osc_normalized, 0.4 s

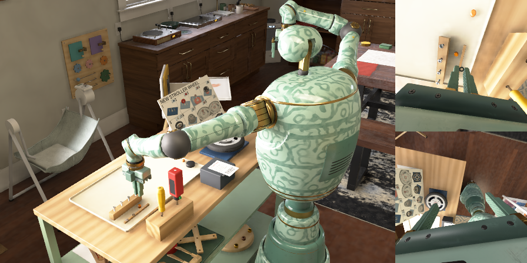R 407 -300 449, 0 0 -100, -74 -67 0, 110. L 322 582 98, 0 1 -100, -95 -31 -1, 11. Base. Camera -869 1116 1050, 72 -50 -47, -58 -81 -3

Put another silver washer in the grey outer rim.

[0.000, 0.000, 0.000, 0.000, 0.000, 0.000, -1.00, 0.176, -0.497, 0.097, -0.002, -0.007, -0.125, 0.83, 0.000, 0.000, 0.000]
